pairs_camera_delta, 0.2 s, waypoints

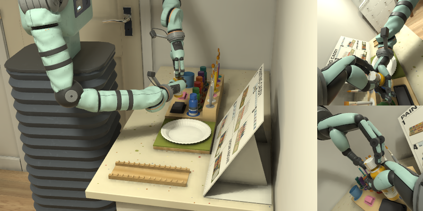R 69 -100 1619, -4 -34 94, 100 -7 1, 0, tips 12 43 100, 18 39 102, 4 29 97. L 70 -121 1556, 5 86 51, -24 -48 84, 19, tips 13 -21 104, 21 -53 106, 5 -53 105. Base. Camera 780, -3 -90 -44

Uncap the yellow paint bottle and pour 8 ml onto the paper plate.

R: position x=+1 y=+0 z=-1 rotation rx=-0.1 ry=-0.1 rz=+0.1 thumb thumb_x=+12 thumb_y=+22 thumb_z=-14 index index_x=-2 index_y=-22 index_z=-16 middle middle_x=+1 middle_y=-6 middle_z=-5 | L: position x=+0 y=-1 z=+0 rotation rx=-1.0 ry=-18.5 rz=-11.2 grip=-15 thumb thumb_x=+3 thumb_y=-16 thumb_z=-5 index index_x=-1 index_y=+8 index_z=-2 middle middle_x=+0 middle_y=+7 middle_z=-3 | base forward=+0 left=+0 turn_left=+0.0
